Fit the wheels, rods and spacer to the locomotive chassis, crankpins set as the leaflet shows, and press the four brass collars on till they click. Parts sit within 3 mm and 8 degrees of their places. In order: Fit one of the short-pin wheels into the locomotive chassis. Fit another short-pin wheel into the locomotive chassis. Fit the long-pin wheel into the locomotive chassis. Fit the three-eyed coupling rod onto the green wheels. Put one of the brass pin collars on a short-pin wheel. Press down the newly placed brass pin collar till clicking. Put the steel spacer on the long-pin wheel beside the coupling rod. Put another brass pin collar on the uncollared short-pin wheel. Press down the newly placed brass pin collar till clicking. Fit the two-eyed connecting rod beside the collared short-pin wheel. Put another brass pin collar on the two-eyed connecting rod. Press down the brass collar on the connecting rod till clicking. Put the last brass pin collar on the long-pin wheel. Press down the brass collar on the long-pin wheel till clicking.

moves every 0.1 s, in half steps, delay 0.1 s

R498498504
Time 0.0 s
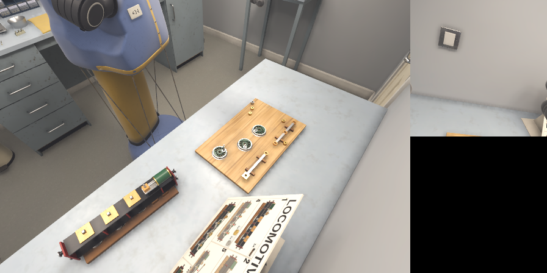C553 R553558421561520423427476436152t500408677i515590678m485590678e453447465

hold
R500502500502502500500
R504508496506504502500
R506518490512506503500e514504449
R505526486516506505500e517508429
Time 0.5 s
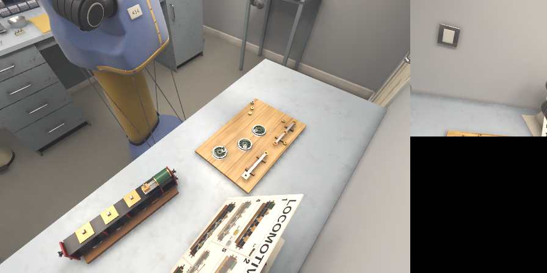C553 R553560420559522422426478437152t500408677i515590678m485590678e454447463

R507532482518508507500e520510421
R509536478520510507500e522514415
R507540476522512507500e522518407
R507540478524512509500e519522403
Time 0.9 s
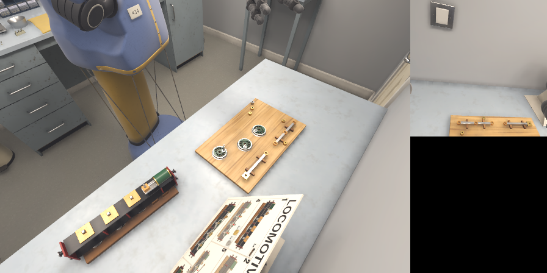C553 R555568415552536423422483439152t500408677i515590678m485590678e457449447

R505540478524510509500e515524403
R505538478522510509500e516526411
R503534480520510507500e514526419
R501528486516508505500e511524431
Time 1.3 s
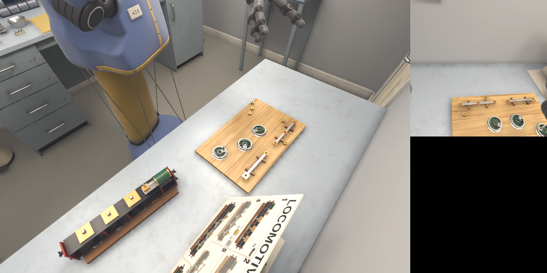C553 R556578410543552426418488444152t500408677i515590678m485590678e460453428

R500522490512504505500
R500512494508502504500
hold
R498498502
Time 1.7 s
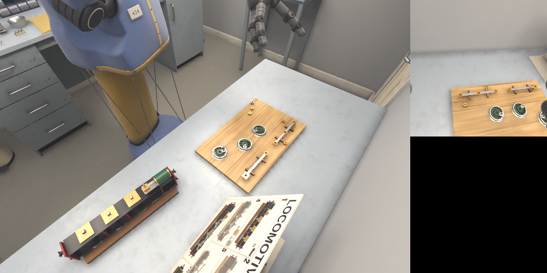C553 R556583407539559430417490446152t500408677i515590678m485590678e461457418

hold
hold
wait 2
R498496506
hold
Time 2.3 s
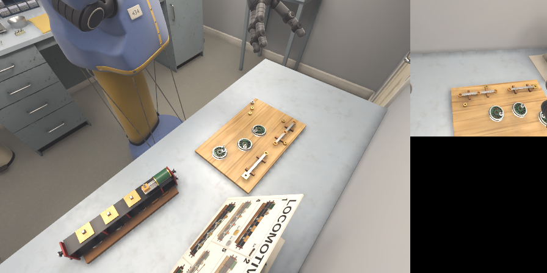C553 R556583407539559430417490446152t500408677i515590678m485590678e461457418

hold
R498496504
hold
hold
R498498502502502500500
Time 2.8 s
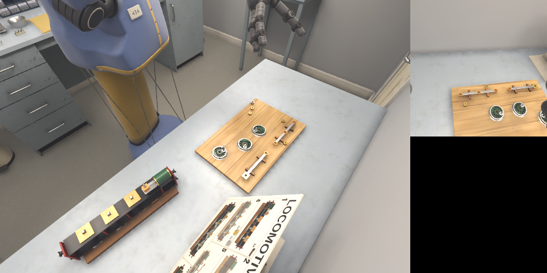C553 R556582407539559430417490446152t500408677i515590678m485590678e461457418

R498504498504502502500
R500514492508504504500
R501526484514506505500
R501536480520510507500
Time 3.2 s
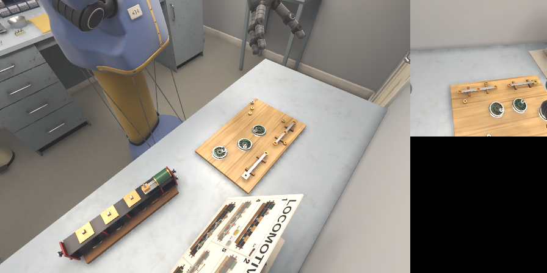C553 R556585406536563432415491447152t500408677i515590678m485590678e461458415

R499542474524512509500
R499548472527512511500e506544414
R499550472527510511500e504550408
R497550472526510509500
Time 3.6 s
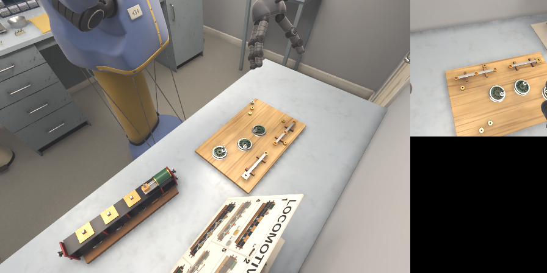C553 R556595400526577442412494454152t500408677i515590678m485590678e462464400

R495544472526510507500
R495538476522510507500
R497530482518508507500
R498520490512504505500
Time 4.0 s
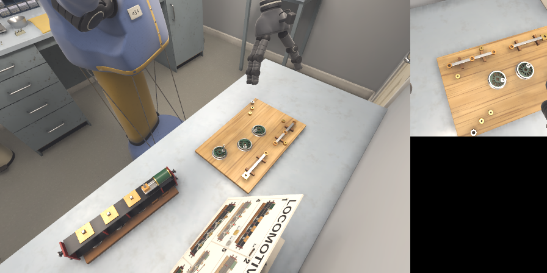C553 R555606394517587454409497460152t500408677i515590678m485590678e461473385

R498508496508502502500
hold
R498498502
hold
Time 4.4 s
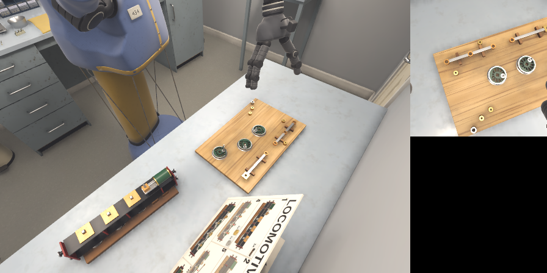C553 R555608393515590459408497461152t500408677i515590678m485590678e460477380

hold
hold
R498500500502500500500
R498508496506502502500
R495520488510506504500e502536460
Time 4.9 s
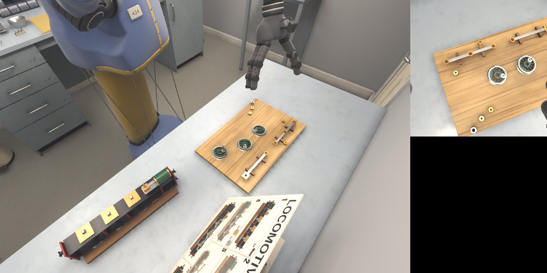C553 R555608393515590459408498461152t500408677i515590678m485590678e460477379

R495528482516508505500e497550442
R495536474520508505500e491556432
R493538472522508505500e489560430
R489540473522508507500e487564431
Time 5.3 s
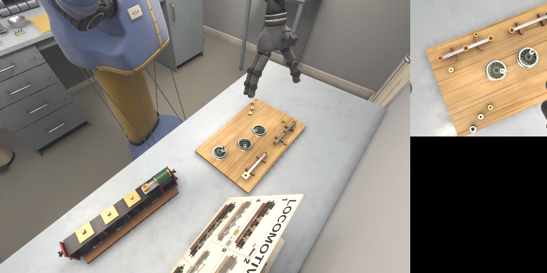C553 R554615389510594469406498466152t500408677i515590678m485590678e458485369

R491536472520508505500e485562437
R491532474518508505500e483554447
R491524480514508503500e486544459
R494512490508504502500
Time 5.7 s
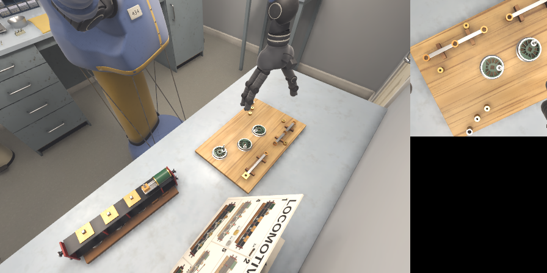C553 R552623383504598483404499471152t500408677i515590678m485590678e455497356

R496504498
R498498502
R498496502500500500500
hold
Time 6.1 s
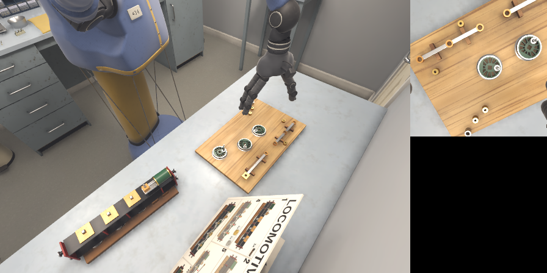C553 R551626381503599487404499473152t500408677i515590678m485590678e454500353

hold
hold
hold
hold
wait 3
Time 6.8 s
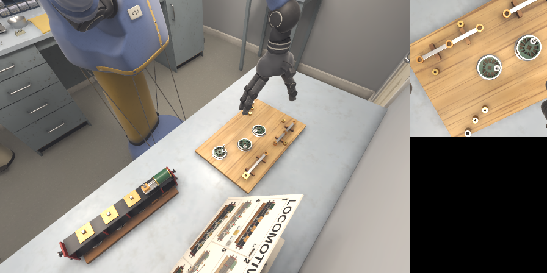C553 R551625381503599487404499473152t500408677i515590678m485590678e453500353

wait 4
R496508496504502500500t500506500i500494500m500494500
R493518488508504502500t500512500i500488500m500488500
R491524478514506503500t500511500i500489500m500489500
R491524476516508503500t500509499i500490499m500490499e484552457
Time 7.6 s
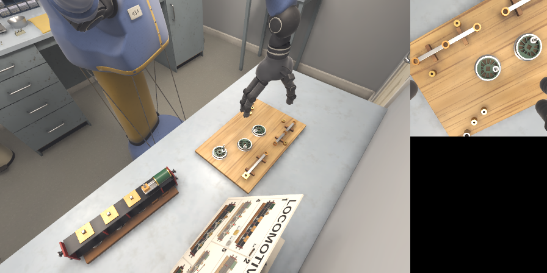C553 R550628379502600491403500475141t500417677i515581679m485581679e452502351

R489524480514506501500t500507499i500490499m500490499e484558457
R491520486508504502500t500506500i500489500m500489500e488550467
R494510494504502502500t500506500i500488500m500488500
Rt500507500i500488500m500488500
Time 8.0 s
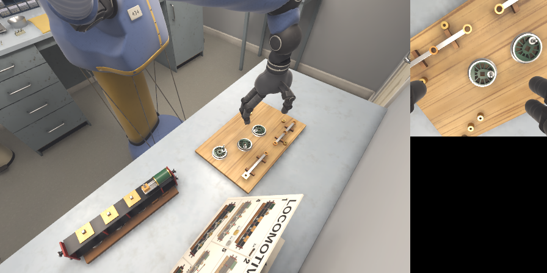C553 R548634375500600500402500479119t500426677i515568678m485568678e449512343

Rt500508500i500488500m500488500
Rt500508500i500488500m500488500
Rt500509500i500488499m500488499
Rt500509500i500488494m500488494
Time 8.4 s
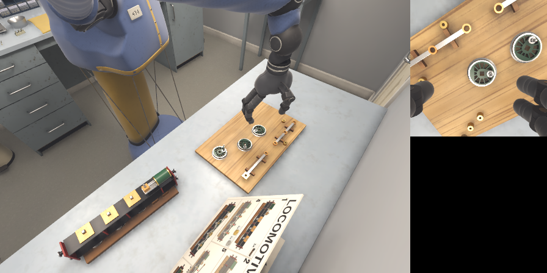C553 R548633375500600500402500479094t500436677i515553678m485553678e449513342

Rt500509500i500488488m500488488
Rt500509500i500489485m500489485
Rt500510499i500496493m500496493
Rt500512492i500498495m500498495
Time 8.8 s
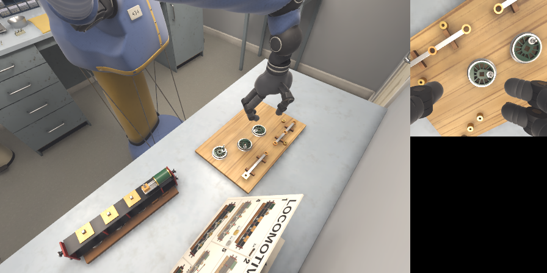C553 R548634375500600500402500479066t500448677i515536664m485536664e449513342

Rt500512486e504502496
Rt500510488i500500499m500500499
R500498502t500509498i500495497m500495497e506498496
Rt500497503i500500499m500500499e506496496
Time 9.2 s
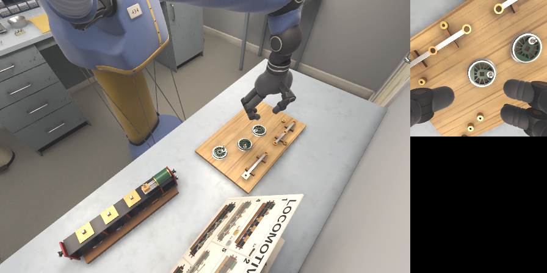C553 R548634375500600500402500479050t500463663i515535662m485535662e449512342

Rt500499498e506492496
Rt500500494e508494496
Rt500502494e508494494
Re508492494
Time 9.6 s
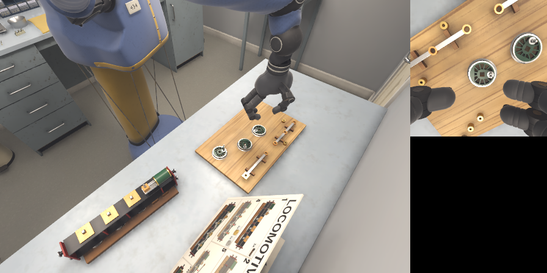C553 R548634375500600500402500479049t500464661i515535661m485535661e450510342

Re508490496
Re510488496
Re510488494
Re512486493
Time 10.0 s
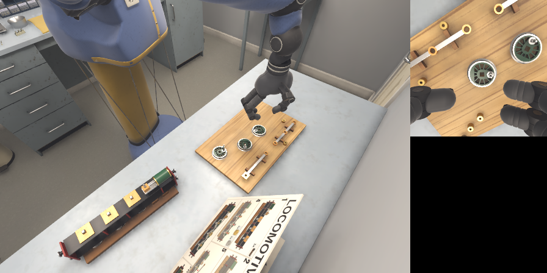C553 R548633375500600500402500479049t500464660i515535661m485535661e452507341

R498500502e512486495
Re512486495
Re512488495
R500496502e510486496
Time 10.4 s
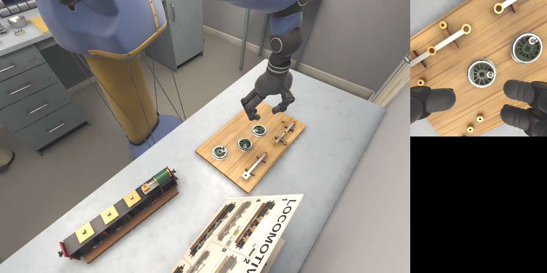C553 R548634375499600500402500479049t500464660i515535661m485535661e454502340

Re510488496
Re510488496
Re512488495
Re512486497
